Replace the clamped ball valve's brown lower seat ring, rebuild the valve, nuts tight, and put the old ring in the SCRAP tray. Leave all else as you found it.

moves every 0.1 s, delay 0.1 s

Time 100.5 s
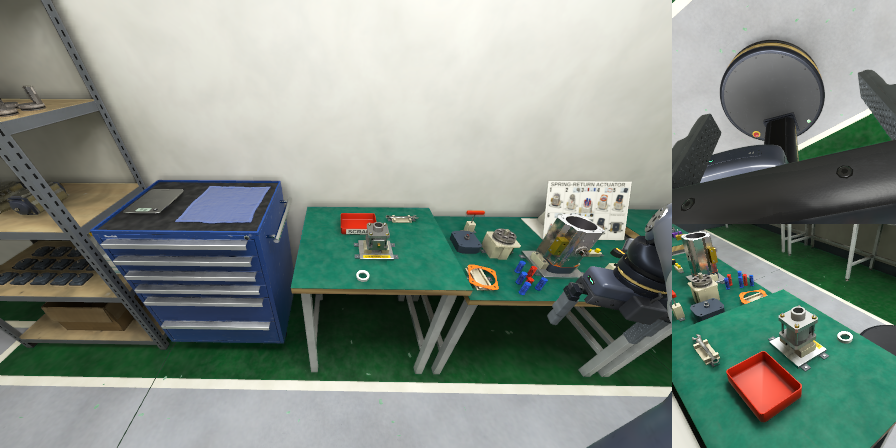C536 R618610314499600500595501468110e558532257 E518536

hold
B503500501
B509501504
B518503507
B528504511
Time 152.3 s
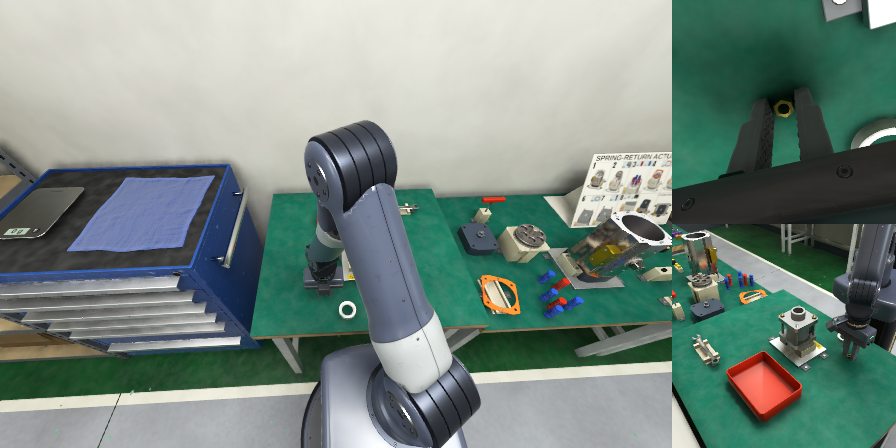C550 R493689334499600500600501506019e507548314 E497550

R501485499500503500500
R502472500500510500500
R504460501500521500500
R508454503500531500500
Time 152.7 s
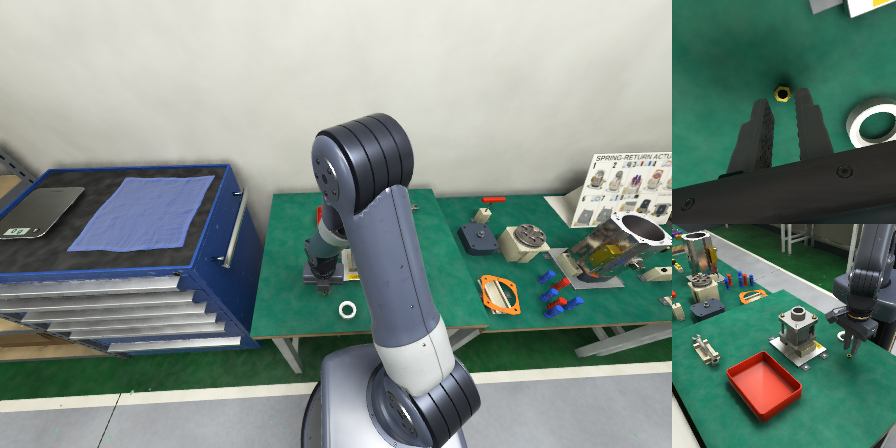C550 R493680334500600500600500494019e510544310 E497550

R512453504500537500500
R518455507500541500500
R525460511500544500500
R532465514500547500500
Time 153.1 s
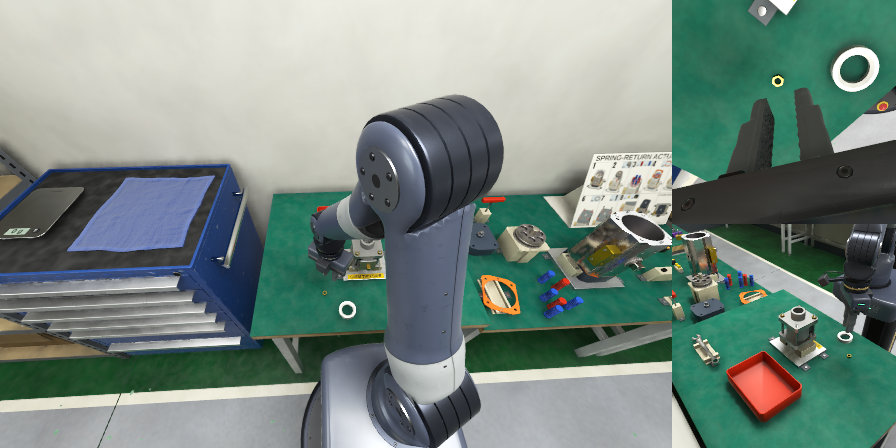C550 R496662336500600500580500441019e517535294 E497550

R537472516500548500500
R541479517500547500500
R543486519500546500500
R544491519500544499500
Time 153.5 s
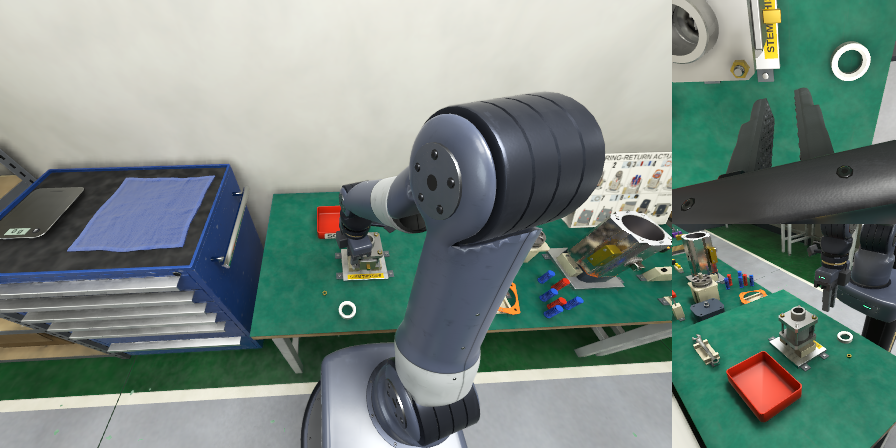C550 R512651344499600500521500402019e527531287 E497550

R542496519500540499500
R537501516500534500500
R526504512500525500500
R515505506500515499500
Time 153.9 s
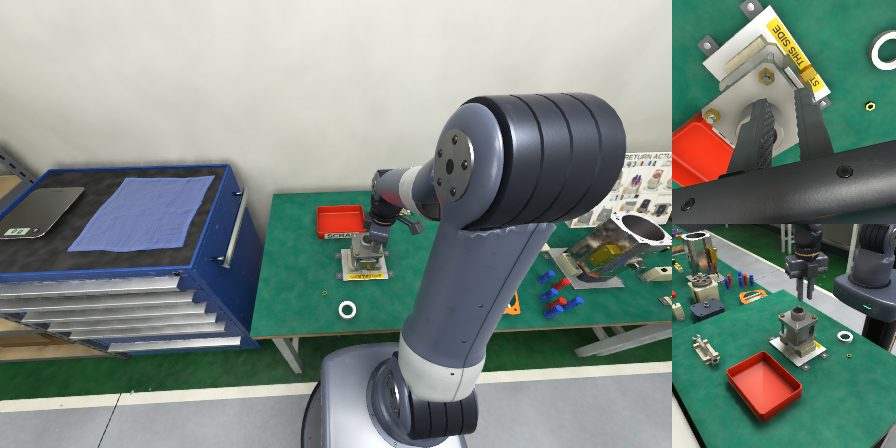C551 R528650351499600500466500406019e533531290 E497550

R506503503500507499500
hold
hold
hold
hold
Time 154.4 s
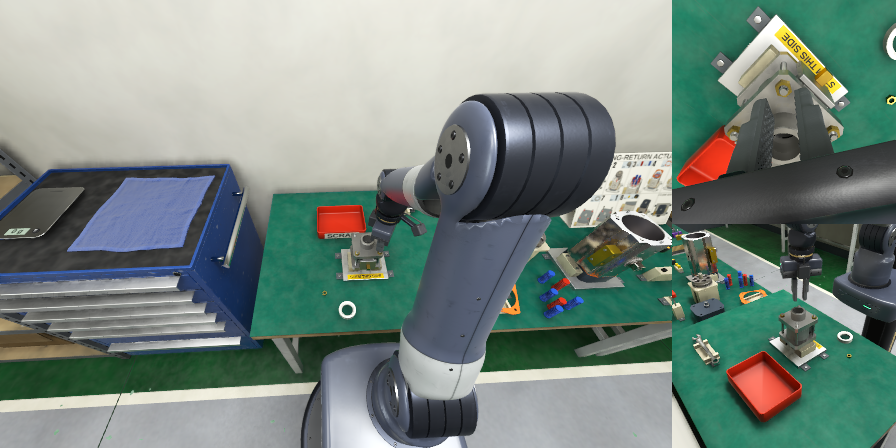C550 R534649354500600500458500409019e538530294 E497550

R501506499
R501513499
R500515500
R500513500
R501511499
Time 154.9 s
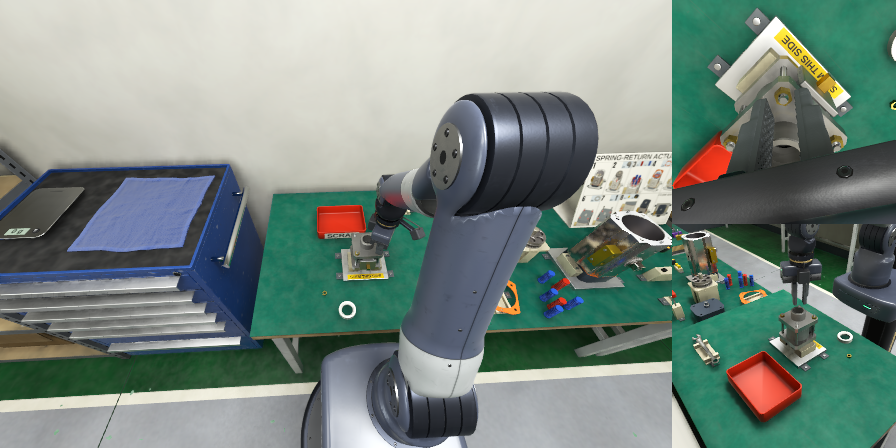C550 R534653354500600500458500409019e538531297 E497550

R501508499
hold
hold
R500499500501501500480
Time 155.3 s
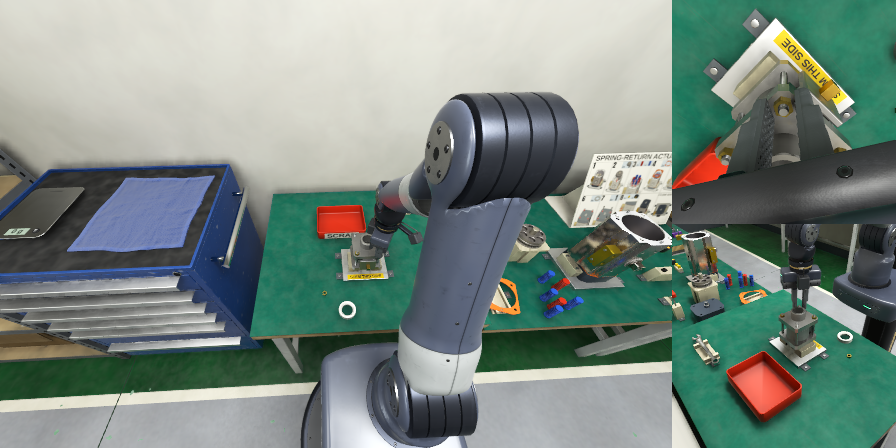C550 R534657354500600500458500409019e537533300 E497550

hold
R500500499500500500500
hold
hold
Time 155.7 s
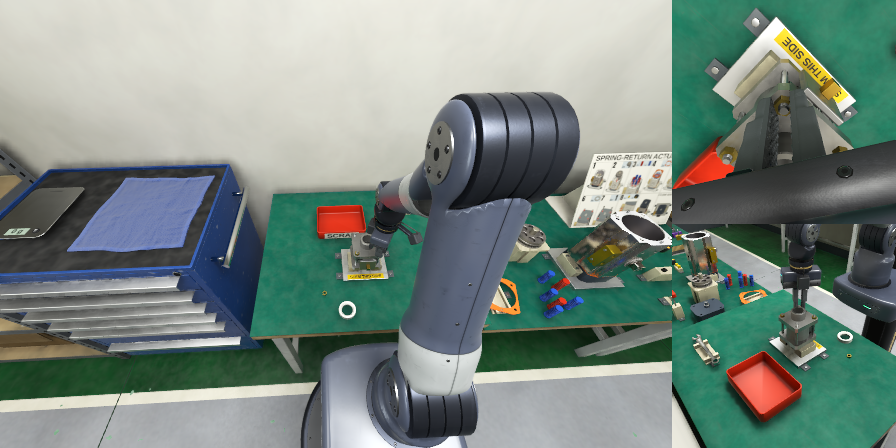C550 R534657354500600500457500410012e537532299 E497550

hold
R500500499500486500500
R500500499500471500500
R500500499499459500500
R500500499499450500500
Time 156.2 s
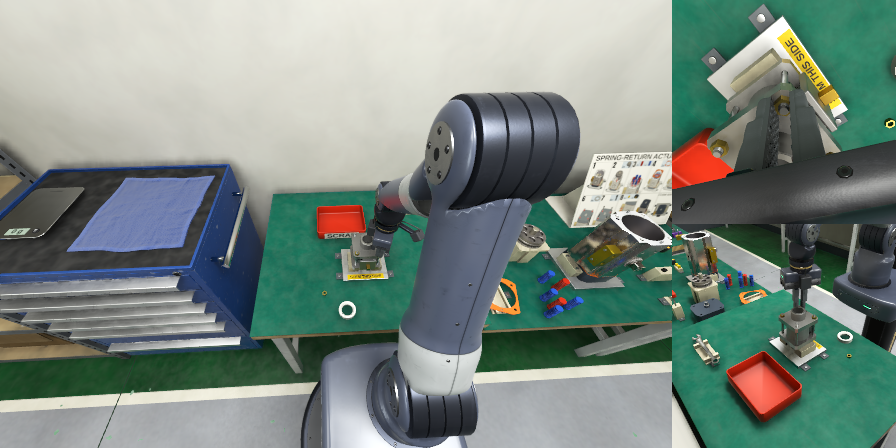C550 R534657354500600501477501403012e537532299 E497550

R500500499500445500500
R500500499500444500500
R500500499500445500500
R500500499500445500500
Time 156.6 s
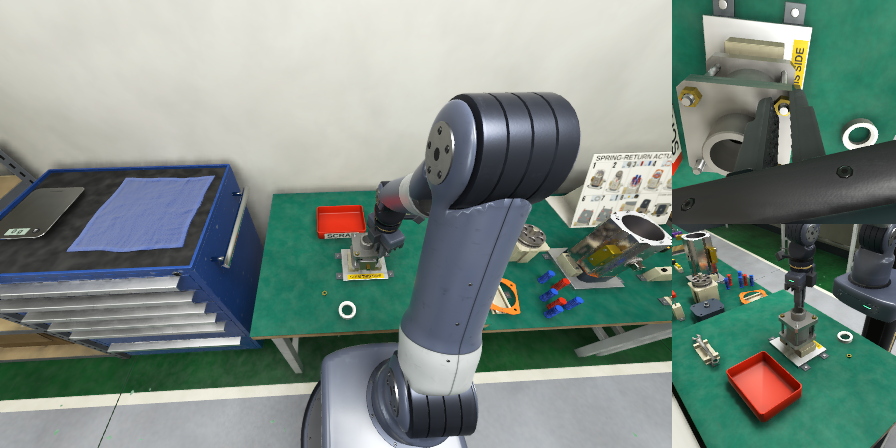C550 R534657354500600500553500415012e537532299 E497550

R500500499500444499500
R500500499500445499500
R500500500500445500500
R500500500500444500500
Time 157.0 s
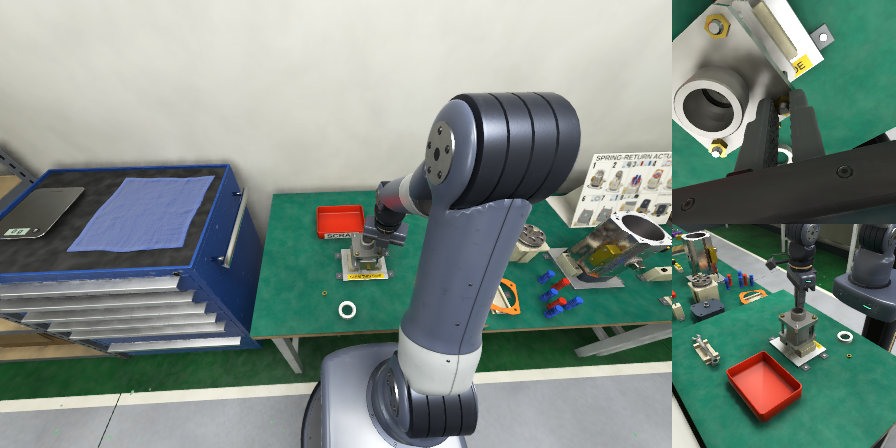C550 R534657354500600500598500482012e537532299 E497550

R500500500500444500500
R500500500500444499500
R500500499500445499500
R500500499500445500500
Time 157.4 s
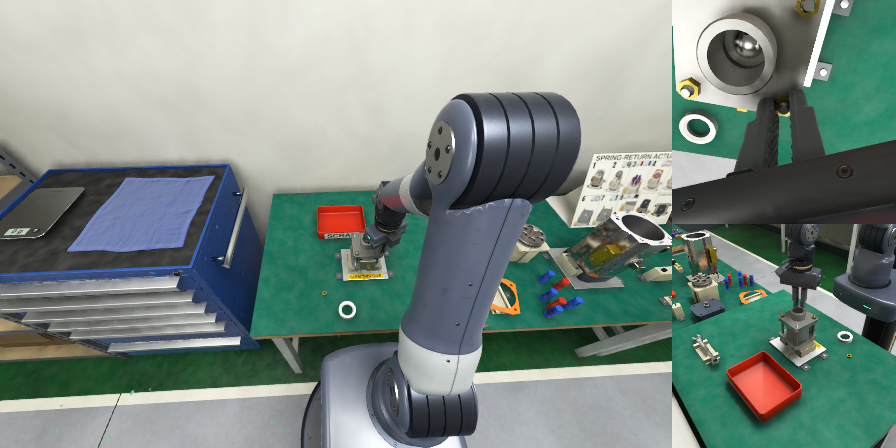C550 R531659352500600500580500561012e533534298 E497550

R500500499500445500500
R500500499500445500500
R500500499500445499500
R500500499500445499500
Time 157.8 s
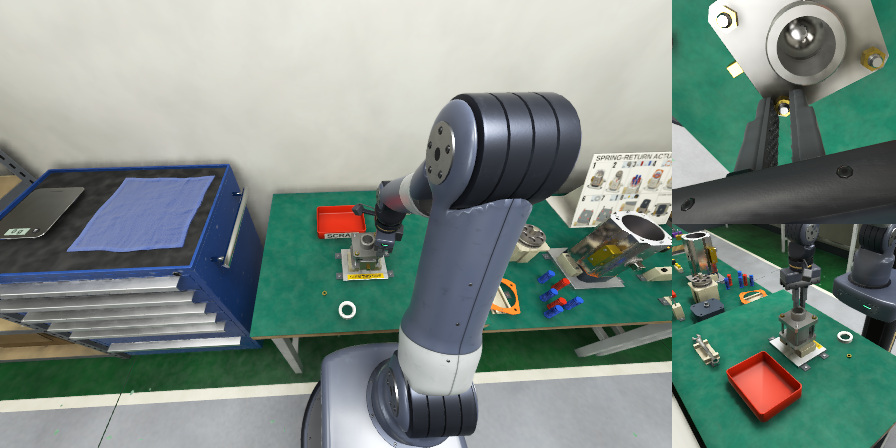C550 R534657354499600500508500600012e537532299 E497550

R500500499500444500500
R500500499500444500500
R500500499500445500500
R500500499500447499500
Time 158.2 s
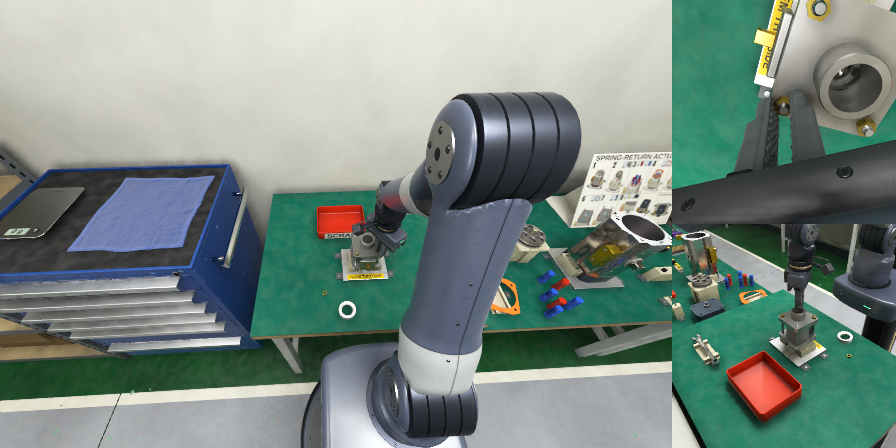C550 R534657354500600500431499573012e538532299 E497550

R500500499500459499500
R500500499500473500510
R500500499500487500508
R500500499500496500500
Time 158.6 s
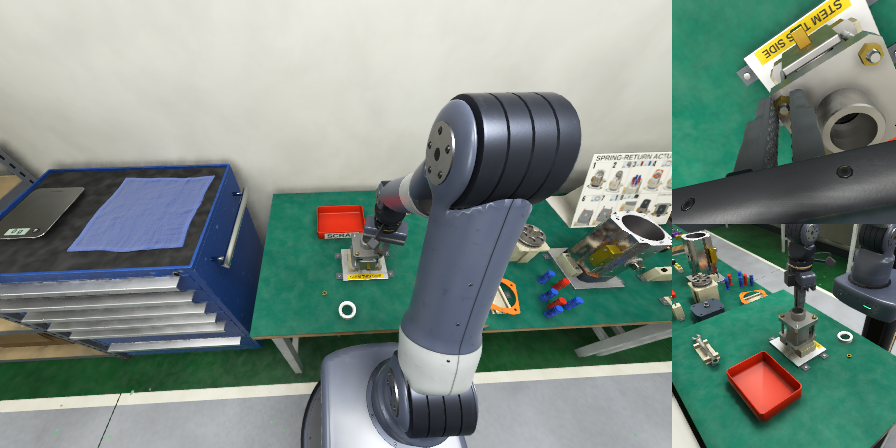C550 R534657354500600500402500520016e537532299 E497550

hold
R501499500
hold
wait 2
R500500500500523500500
